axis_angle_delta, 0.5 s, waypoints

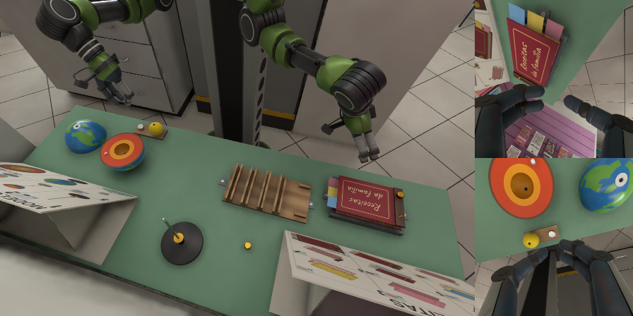R 354 -141 146, 0 0 -100, 0 -100 0, 17, tips 0 -18 145, 12 16 146, -12 16 146. L 208 551 114, 14 53 -84, -86 -35 -37, 26, tips 0 22 130, 12 -21 131, -12 -21 131. Base. Camera 684 419 653, -49 -26 -83, -45 89 -1

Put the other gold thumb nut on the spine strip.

right position: 0.0 0.0 0.0; gripper: 1.7; thumb: 0.0 0.0 0.0; index: 0.0 0.0 0.0; middle: 0.0 0.0 0.0
left position: 0.1 -6.9 -1.0; rotation: -0.08 -0.49 0.87 15.4; thumb: 0.0 0.1 0.0; index: 0.0 0.0 0.0; middle: 0.0 0.0 0.0
base: 0.0 0.0 0.0
